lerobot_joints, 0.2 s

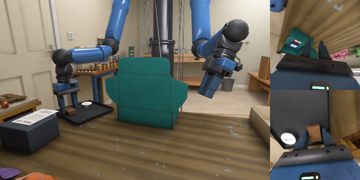R joints 15 20 70 0 -90 99, 536 -345 24, 0 0 -100, 91 -41 0, 49. L joints 13 9 98 24 -98 -71, 525 218 125, 23 -36 -91, 89 45 5, 28. Torso joints 711. Base. Camera 1119 135 288, -93 -27 -26, -27 96 -2
{"right_j1.pos": 14.8, "right_j2.pos": 20.0, "right_j3.pos": 69.6, "right_j4.pos": -0.3, "right_j5.pos": -89.6, "right_j6.pos": 99.3, "right_grip.pos": 52, "left_j1.pos": 12.7, "left_j2.pos": 9.3, "left_j3.pos": 98.1, "left_j4.pos": 24.1, "left_j5.pos": -98.0, "left_j6.pos": -70.9, "left_grip.pos": 30, "t1.pos": 710.8, "forward.pos": 0.0, "left.pos": 0.0, "turn_left.pos": 0.0}

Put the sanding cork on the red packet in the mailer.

{"right_j1.pos": 14.8, "right_j2.pos": 20.0, "right_j3.pos": 68.7, "right_j4.pos": -0.3, "right_j5.pos": -88.6, "right_j6.pos": 99.4, "right_grip.pos": 52, "left_j1.pos": 12.8, "left_j2.pos": 9.2, "left_j3.pos": 98.2, "left_j4.pos": 24.1, "left_j5.pos": -98.0, "left_j6.pos": -70.9, "left_grip.pos": 30, "t1.pos": 710.8, "forward.pos": 0.0, "left.pos": -0.1, "turn_left.pos": 0.0}
